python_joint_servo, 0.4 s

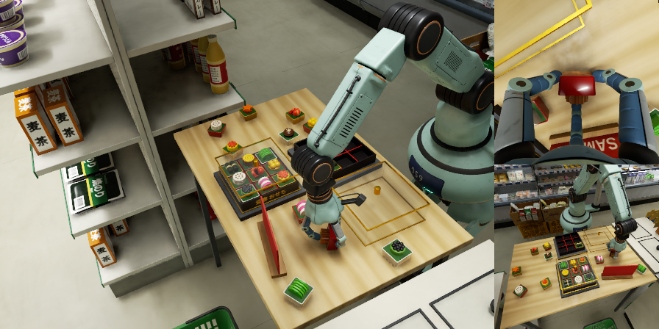R joints -9 32 94 7 53 -27, 460 110 37, -17 10 -98, 85 53 -9, 52, tips 0 -34 146, 30 18 146, -30 17 146. Torso joints 227. Base. Camera 865 678 927, -25 -70 -67, -91 41 -10
arm.servo_j([-0.161, 0.558, 1.644, 0.123, 0.929, -0.468])
arm.gripper.move(0.052)
arm.move_thumb(0.000, -0.034, 0.146)
arm.move_index(0.030, 0.018, 0.146)
arm.move_middle(-0.030, 0.017, 0.146)
torso.move(0.227)
base.move(0.000, 0.000, 0.000)

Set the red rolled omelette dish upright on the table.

arm.servo_j([-0.162, 0.552, 1.643, 0.122, 0.935, -0.466])
arm.gripper.move(0.038)
arm.move_thumb(0.000, -0.026, 0.144)
arm.move_index(0.020, 0.012, 0.143)
arm.move_middle(-0.021, 0.012, 0.143)
